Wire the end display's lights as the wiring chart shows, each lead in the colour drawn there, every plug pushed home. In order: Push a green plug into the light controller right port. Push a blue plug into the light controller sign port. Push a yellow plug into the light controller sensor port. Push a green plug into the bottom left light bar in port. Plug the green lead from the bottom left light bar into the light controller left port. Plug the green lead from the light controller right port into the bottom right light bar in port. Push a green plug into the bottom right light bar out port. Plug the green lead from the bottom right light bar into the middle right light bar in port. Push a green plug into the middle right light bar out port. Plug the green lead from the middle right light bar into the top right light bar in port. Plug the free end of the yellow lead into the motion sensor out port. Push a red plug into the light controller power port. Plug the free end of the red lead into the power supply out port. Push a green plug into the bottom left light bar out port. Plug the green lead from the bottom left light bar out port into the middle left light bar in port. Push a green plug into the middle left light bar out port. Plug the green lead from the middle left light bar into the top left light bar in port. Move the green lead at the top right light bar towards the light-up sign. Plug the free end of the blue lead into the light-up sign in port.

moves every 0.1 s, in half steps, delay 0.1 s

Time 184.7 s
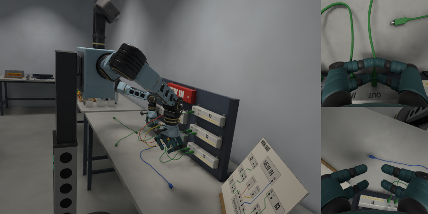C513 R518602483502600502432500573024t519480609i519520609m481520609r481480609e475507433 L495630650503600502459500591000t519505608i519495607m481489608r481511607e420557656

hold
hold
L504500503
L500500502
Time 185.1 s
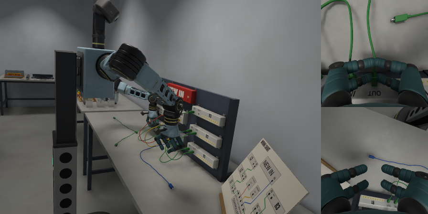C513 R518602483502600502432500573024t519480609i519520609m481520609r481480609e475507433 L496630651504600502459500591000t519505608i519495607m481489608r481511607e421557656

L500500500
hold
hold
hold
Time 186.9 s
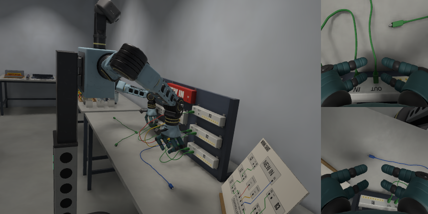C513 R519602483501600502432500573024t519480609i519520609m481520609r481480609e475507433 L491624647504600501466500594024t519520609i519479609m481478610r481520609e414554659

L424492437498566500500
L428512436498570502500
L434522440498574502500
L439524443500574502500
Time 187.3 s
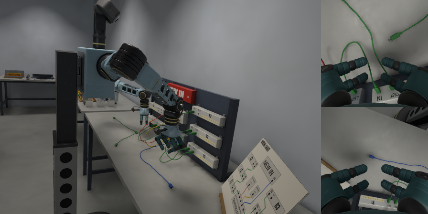C513 R519602483501600502432500573024t519480609i519520609m481520609r481480609e475507433 L479625637504600500505500600024t519520609i519479609m481480609r481520609e406553662

L441520445500574502500
L441512449498574500500
L442506451498574500500
L438504457498574500500
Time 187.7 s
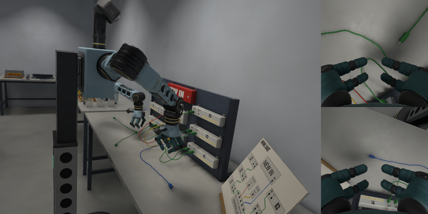C513 R519602483501600502432500573024t519480609i519520609m481520609r481480609e475507433 L469627628503600498547500588024t519520609i519479609m481480609r481520609e402551663

L435504462500574502500
L435506462500574502500
L440508457500574502500
L447508446500574500500
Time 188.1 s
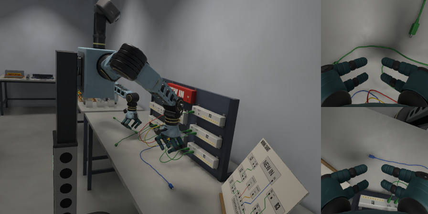C513 R519602483501600502432500573024t519480609i519520609m481520609r481480609e475507433 L459628621502600498580500560024t519520609i519479609m481480609r481520609e398549664

L452508437500574500500
L455506427500574500500
L456506419500572500500
L455512413500570500500
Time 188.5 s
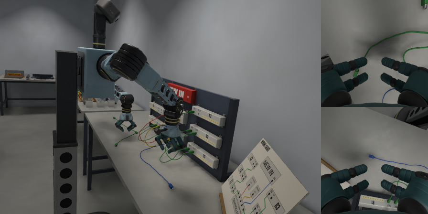C513 R519602483501600502432500573024t519480609i519520609m481520609r481480609e475507433 L451630610501600497598500521024t519520609i519479609m481480609r481520609e399552663

L457518413500564500500
L463526426500546500500e527532476
L473530447498526500500e522526479
L484524472498512500500
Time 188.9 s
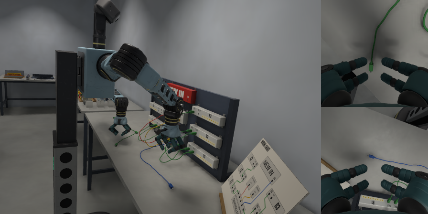C513 R519602483501600502432500573024t519480609i519520609m481520609r481480609e475507433 L445633597500600497600500491024t519520609i519479609m481480609r481520609e403557659

hold
hold
hold
hold
L496514500
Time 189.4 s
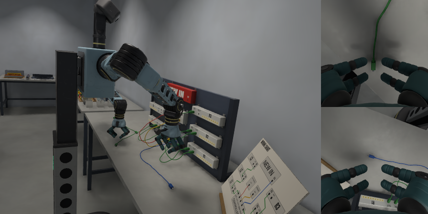C513 R519602483501600502432500573024t519480609i519520609m481520609r481480609e475507433 L444635596500600497599500489024t519520609i519479609m481480609r481520609e403558658

L494530503502502502500
L492544501
L494550503
L494546501
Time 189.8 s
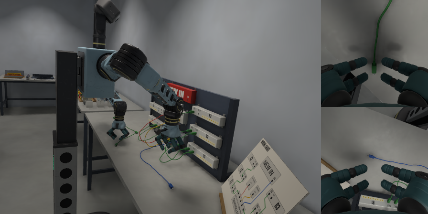C513 R519602483501600502432500573024t519480609i519520609m481520609r481480609e475507433 L444640596499600498599501488024t519520609i519479609m481480609r481520609e404560657

L496538500
L496526500
L498518500
hold
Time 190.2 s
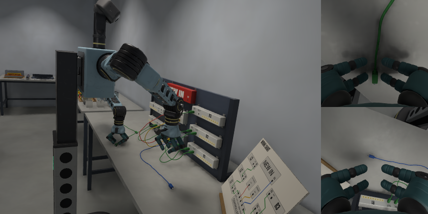C513 R519602483501600502432500573024t519480609i519520609m481520609r481480609e475507433 L443647596499600498599501488024t519520609i519479609m481480609r481520609e404562655

hold
hold
Lt500496501i500505501m500505500r500495501
hold
Lt500496501m500505500r500495500
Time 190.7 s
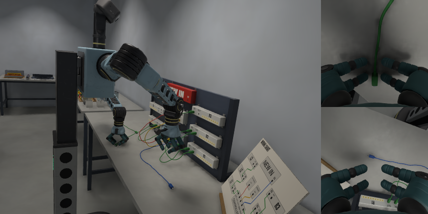C513 R519602483501600502432500573024t519480609i519520609m481520609r481480609e475507433 L444647596499600498599501488020t519518609i519481609m481481609r481519609e404562655

Lt500495500i500505500m500505499r500495499
Lt500495500i500505500m500505500r500495500
Lt500495500i500505500m500505500r500495500
Lt500496500i500505500m500500501r500499500
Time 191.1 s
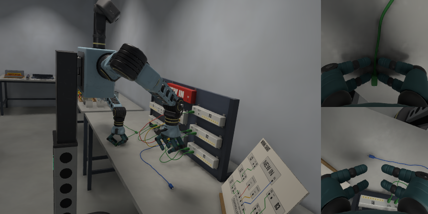C513 R519602483501600502432500573024t519480609i519520609m481520609r481480609e475507433 L443647596499600498599501488009t519512608i519487609m481487609r481513609e404562655

Lt500496501i500505501m500499500r500501500
Lt500495500i500505500
Li500505501
Lt500495500i500505500
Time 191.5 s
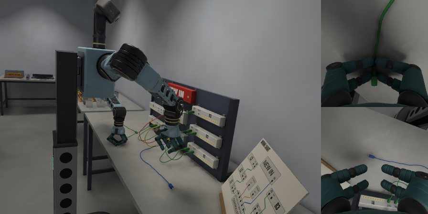C513 R519602483501600502432500573024t519480609i519520609m481520609r481480609e475507433 L443647596499600498599501488000t519507609i519492609m481486610r481514609e404562655

Lt500499500i500503500
Lt500494495i500509493m500511493r500490493
Lt500489489i500517483m500519484r500481484
L498500502t500485484i500522475m500523477r500477477
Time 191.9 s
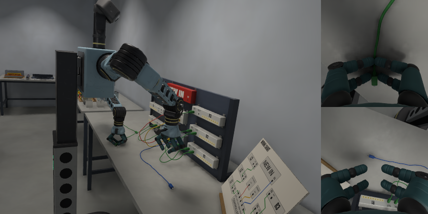C513 R519602483501600502432500573024t519480609i519520609m481520609r481480609e475507433 L443647596499600498599501488000t519506609i519493609m481488608r481512608e404562655

L500486502t500486486i500521478r500478479
L500466504500498498500i500519480m500521479
L507438509500484498500t500487489
L512416519500468500500t500487488
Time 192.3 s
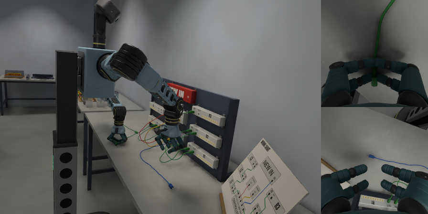C513 R519602483501600502432500573024t519480609i519520609m481520609r481480609e475507433 L444644596499600498599500489000t519505607i519495607m481489608r481511607e403560657

L522408532500448500500
L531410542500436500500
L538420548500428500500
L541432551498426500500
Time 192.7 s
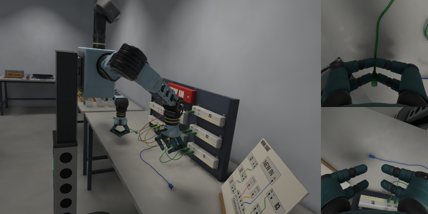C513 R519602483501600502432500573024t519480609i519520609m481520609r481480609e475507433 L448629601501600498598500518000t519505607i519495607m481489608r481511607e401555661

L541442553498424500500
L541448553500422500500
L541452553500422500500
L541456551500422498500
